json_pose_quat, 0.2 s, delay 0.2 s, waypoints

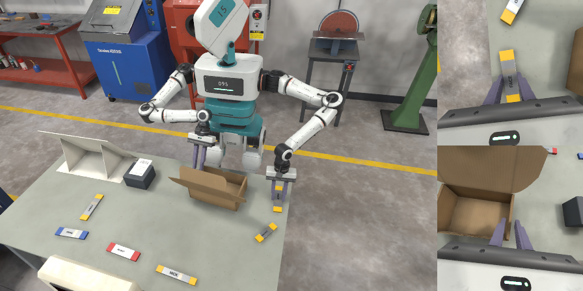R 454 -55 911, 52 -4 -86, -9 -100 0, 26. L 465 345 814, 18 2 -98, 11 -99 0, 38. Base. Camera 1276 380 1869, -70 -27 -67, -30 95 -7
{"right": {"position": [0.454, -0.055, 0.911], "rotation": [0.011, 0.962, -0.045, 0.269], "gripper": 0.026}, "left": {"position": [0.465, 0.345, 0.814], "rotation": [0.004, -0.994, -0.056, -0.089], "gripper": 0.038}, "base": [0.000, 0.000, 0.000]}

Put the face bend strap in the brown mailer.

{"right": {"position": [0.455, -0.055, 0.910], "rotation": [0.012, 0.964, -0.046, 0.263]}, "left": {"position": [0.465, 0.345, 0.879], "rotation": [0.005, -0.995, -0.052, -0.085], "gripper": 0.028}, "base": [0.000, 0.000, -0.001]}
